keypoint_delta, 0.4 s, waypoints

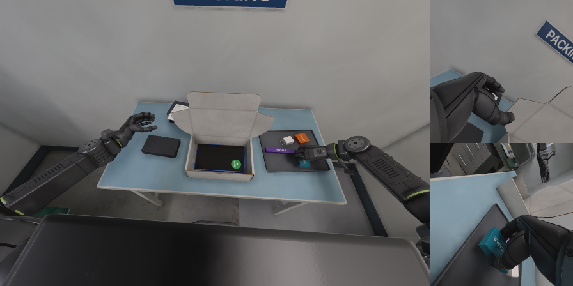R 398 622 304, 0 96 29, -100 -1 4, 39, tips 13 9 104, 17 61 106, 3 61 105, -11 61 102, -23 56 92. L -236 444 374, 90 26 35, 36 0 -93, 44, tips 12 -12 105, 18 -68 105, 3 -68 105, -10 -69 102, -24 -70 92. Base. Head 4 58. Camera 681, 0 85 53, 100 0 0

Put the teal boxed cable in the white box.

R386460501484501500514500500t501523496i500485496m501494498r501497500l501500500 L499500500501501501501501501t500500500i500500500m500500500r500500500 B500500500
